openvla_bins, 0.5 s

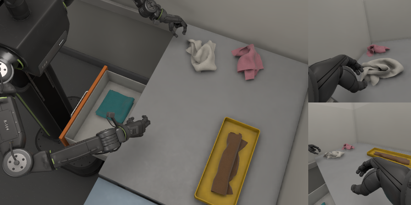R -64 65 1291, 0 -29 96, 100 -2 0, 30, tips 13 18 105, 20 61 105, 5 61 105, -8 34 55, -18 33 50. L 124 -331 1565, 35 74 57, -91 40 4, 23, tips 13 -22 104, 19 -57 105, 5 -58 105, -8 -34 56, -17 -33 50. Base. Camera 2172, -1 -47 -88

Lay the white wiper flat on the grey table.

128 128 128 128 128 128 95 128 128 128 128 128 128 128 128 128 128 128 128 128 128 128 130 122 149 108 126 66 75 128 128 128 128 128 128 128 128 128 128 128 128 128 128 128 128 128 128
